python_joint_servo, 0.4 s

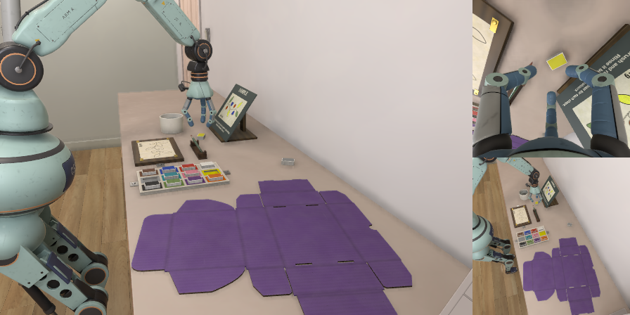R joints -16 36 94 -3 43 12, 499 154 69, 0 1 -100, 99 11 0, 54, tips 0 -35 147, 30 17 147, -30 18 147. Torso joints 278. Base. Camera 237 -1127 418, 28 89 -35, 96 -30 0
arm.servo_j([-0.286, 0.627, 1.644, -0.046, 0.742, 0.207])
arm.gripper.move(0.054)
arm.move_thumb(0.000, -0.035, 0.147)
arm.move_index(0.030, 0.017, 0.147)
arm.move_middle(-0.030, 0.018, 0.147)
torso.move(0.278)
base.move(0.000, 0.000, 0.000)

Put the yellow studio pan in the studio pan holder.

arm.servo_j([-0.321, 0.691, 1.596, -0.065, 0.724, 0.281])
arm.move_thumb(0.000, -0.036, 0.147)
arm.move_index(0.030, 0.017, 0.146)
arm.move_middle(-0.031, 0.018, 0.147)
